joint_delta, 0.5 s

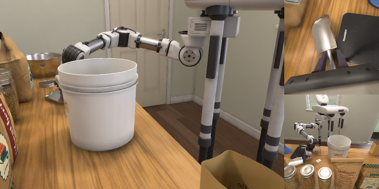R joints -5 103 -97 90 77 -97 -67, 698 381 32, 44 -19 -88, -35 -94 3, 32. Torso joints 622. Camera -15 1154 387, 38 -86 -33, -91 -41 -1

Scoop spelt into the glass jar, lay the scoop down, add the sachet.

R505490494502503505503502 T499
